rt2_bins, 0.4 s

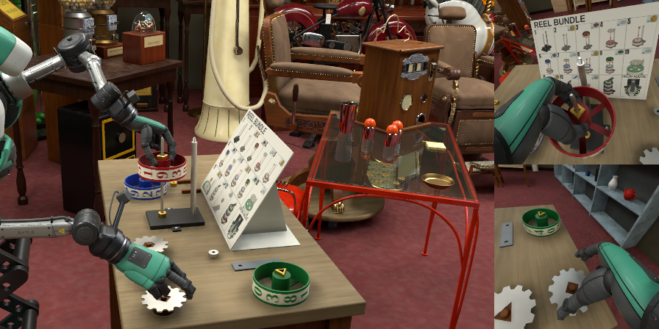R 471 -547 63, 34 36 -87, 77 -64 4, 96, tips 15 -10 123, 24 102 125, 6 104 125, -10 40 66, -21 39 60. L 524 -121 186, 20 -38 -90, -90 -44 -2, 34, tips 16 -22 124, 24 -71 125, 5 -72 125, -10 -43 56, -22 -42 51. Base. Camera 308 -1595 736, 28 89 -35, 96 -28 5

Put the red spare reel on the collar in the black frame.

0 128 128 128 128 128 128 0 128 128 128 128 128 128 128 128 128 128 128 128 128 128 128 130 128 61 128 128 128 204 128 128 128 128 128 128 128 128 128 128 128 128 128 128 128 128 128 128
